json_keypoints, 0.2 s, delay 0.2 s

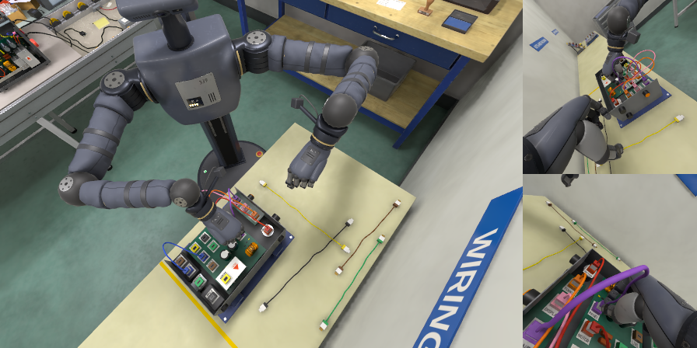R 568 -17 127, 6 5 -100, 82 56 7, 0, tips 16 39 125, 16 54 126, 6 45 63, -10 43 56, -22 42 51. L 507 203 240, 0 0 -100, -51 86 0, 33, tips 15 -14 124, 15 -80 125, 6 -44 74, -10 -40 66, -21 -39 59. Base. Camera 762 62 862, -44 6 -90, 30 95 -8
{"right": {"points": [561.7, -22.6, 246.9, 560.2, -22.1, 126.5, 576.6, -10.9, 128.0], "thumb": [15.6, 39.0, 124.8], "index": [16.3, 53.7, 125.7], "middle": [6.4, 45.1, 62.8], "ring": [-10.3, 43.1, 56.0], "little": [-22.0, 41.9, 51.1]}, "left": {"points": [507.2, 203.1, 359.8, 493.1, 225.9, 239.8, 520.3, 180.5, 239.7], "thumb": [14.9, -13.9, 124.3], "index": [14.7, -79.7, 125.2], "middle": [6.1, -43.8, 74.2], "ring": [-9.7, -40.3, 66.2], "little": [-21.2, -38.8, 59.3]}, "base": [0.0, 0.0, 0.000]}

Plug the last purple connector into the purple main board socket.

{"right": {"points": [562.6, -23.2, 229.9, 559.7, -23.6, 109.6, 576.2, -12.4, 110.8], "thumb": [16.5, 52.4, 120.3], "index": [18.4, 41.0, 121.2], "middle": [6.4, 44.7, 63.3], "ring": [-10.6, 42.5, 55.7], "little": [-21.3, 41.0, 51.8]}, "left": {"points": [518.5, 215.7, 347.9, 504.2, 237.0, 227.7, 535.2, 194.1, 228.1], "thumb": [15.0, -13.2, 124.3], "index": [14.6, -79.6, 125.3], "middle": [6.1, -43.8, 74.3], "ring": [-9.8, -40.5, 66.2], "little": [-21.0, -38.7, 59.2]}}
